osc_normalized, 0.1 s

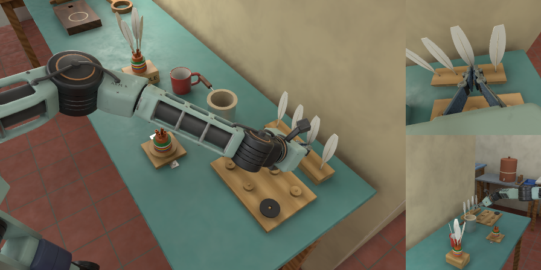R 738 402 61, 59 54 -60, 69 -72 4, 3. Base. Camera 504 -118 693, -5 65 -75, 100 7 0

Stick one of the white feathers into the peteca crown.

[-0.042, 0.000, 0.080, -0.004, 0.018, -0.028, 1.00, 0.000, 0.000, 0.000]
